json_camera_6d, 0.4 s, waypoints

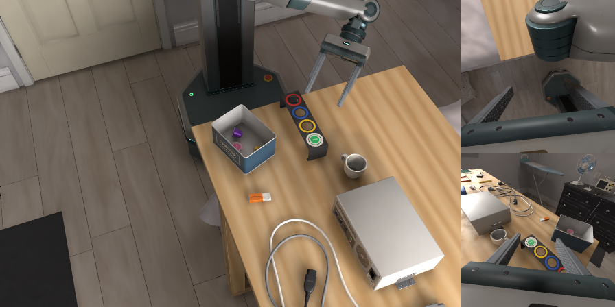R 263 -163 1340, -42 91 3, -86 -41 31, 89. L 382 -468 1428, 3 56 83, -97 23 -12, 128. Camera 1187, -3 -56 -83
{"right": {"position": [0.263, -0.163, 1.340], "rotation": [-0.295, -0.101, -0.950, -0.859, -0.407, 0.310], "gripper": 0.089}, "left": {"position": [0.382, -0.468, 1.428], "rotation": [0.255, 0.795, -0.550, -0.966, 0.226, -0.122], "gripper": 0.128}}

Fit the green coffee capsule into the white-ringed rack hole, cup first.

{"right": {"position": [0.264, -0.170, 1.338], "rotation": [-0.295, -0.102, -0.950, -0.856, -0.414, 0.311], "gripper": 0.089}, "left": {"position": [0.382, -0.468, 1.428], "rotation": [0.255, 0.795, -0.551, -0.966, 0.227, -0.121], "gripper": 0.128}}
